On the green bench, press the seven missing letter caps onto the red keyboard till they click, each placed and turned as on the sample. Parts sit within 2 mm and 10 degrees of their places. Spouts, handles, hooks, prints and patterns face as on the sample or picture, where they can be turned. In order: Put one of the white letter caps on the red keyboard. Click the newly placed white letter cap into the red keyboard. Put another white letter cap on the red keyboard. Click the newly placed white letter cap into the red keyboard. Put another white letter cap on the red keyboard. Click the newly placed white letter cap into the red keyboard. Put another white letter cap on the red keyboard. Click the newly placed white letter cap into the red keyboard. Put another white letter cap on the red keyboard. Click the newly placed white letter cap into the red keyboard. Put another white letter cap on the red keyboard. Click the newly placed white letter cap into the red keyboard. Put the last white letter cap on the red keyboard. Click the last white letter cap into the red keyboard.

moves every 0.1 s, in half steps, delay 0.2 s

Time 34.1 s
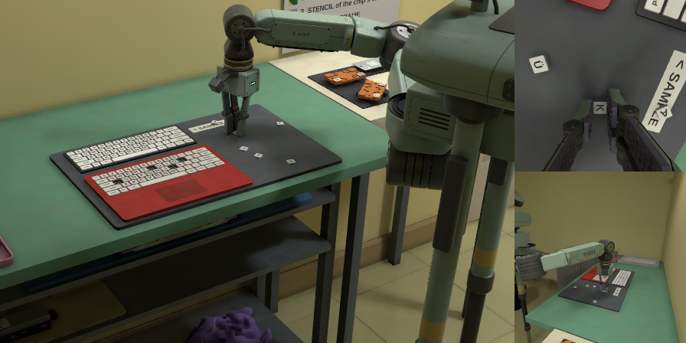C529 R495712685500600500424500564014e585662686

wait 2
R500484500
R498468499
R493464489500502500500
R483468475500504500500
R465474454500508500500
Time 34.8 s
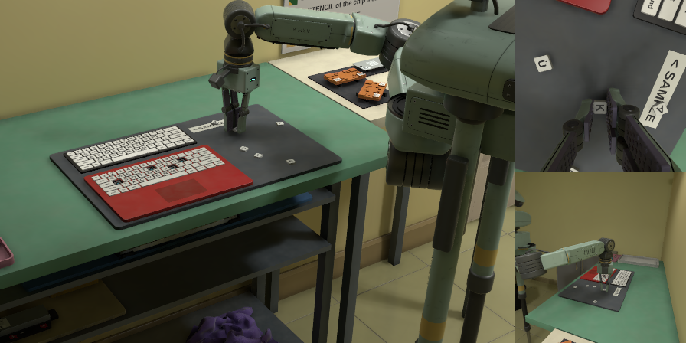C529 R495708685500600500424500564014e585660685

R450480433500512500500
R436486413500516500500
R430494404500518500500
R427500398500518500500
R429508402500518500500
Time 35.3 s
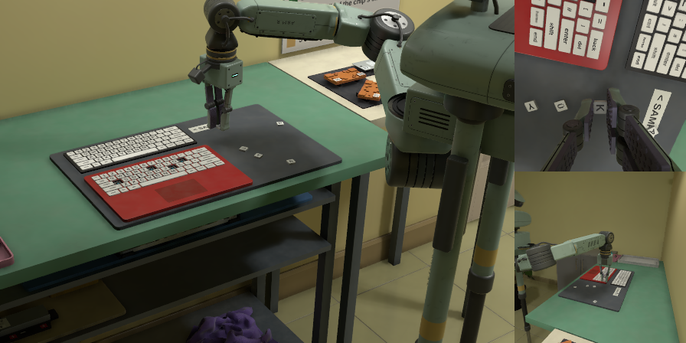C529 R484702670500600500430500571014e573654683

R432512408499516502500
R444516423499514502500
R461518445499510502500
R477518469499506502500
R489516488
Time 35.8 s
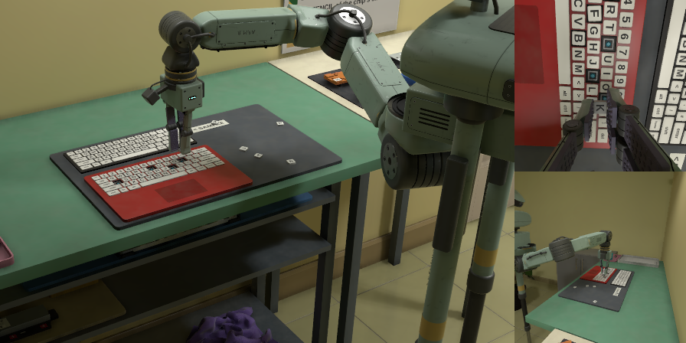C529 R466704645501600500442500582014e550651677

R498512496
R500506500500500500500
R502502501
hold
hold
